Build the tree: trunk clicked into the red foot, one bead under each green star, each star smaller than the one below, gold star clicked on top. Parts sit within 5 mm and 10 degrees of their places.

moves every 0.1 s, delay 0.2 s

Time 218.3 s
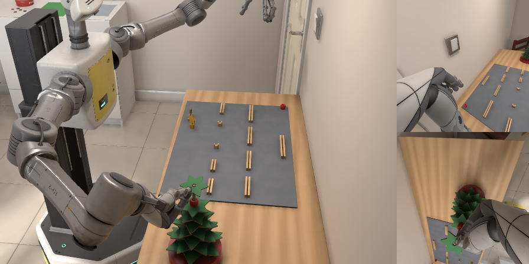C534 R494664435560508580495600494000t518545634i518558635m507549568r488546560e402644457 L554636663472590468426500567104t509510633i525388635m506387635r489387631e492651722

Rt501526488i506472486
R499500501t501526488
Rt500526488
Rt500526488
Rt500526488
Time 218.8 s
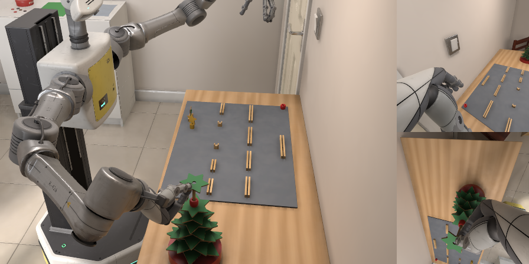C534 R494661434560508580495600494000t518545634i518558635m507549568r488546560e403644457 L554636663472590468426501567104t509510633i525388635m506387635r489387631e492651722

Rt500526488
Rt500526488
Rt500526488
R499498502t500526488
R499498503t500526488i506472485
Rt500526488
Rt500526488
Rt500526488
Rt500526488
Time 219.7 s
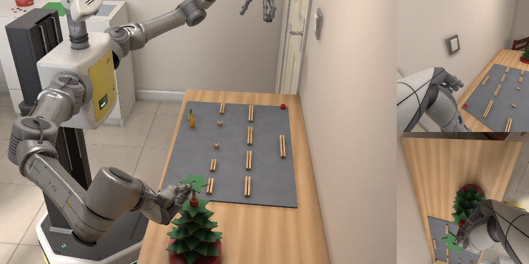C534 R494662435560508580495600494000t518545634i518558635m507549567r488546560e403643457 L554636663472590468426500567104t509510633i525388635m506387635r489387631e492651722

R499500501t500526488
R498501501t500526488
R498502502t500526488
R499504502t500526488
R499505501t500526488
R499505501t500526488
R499503501t500526488
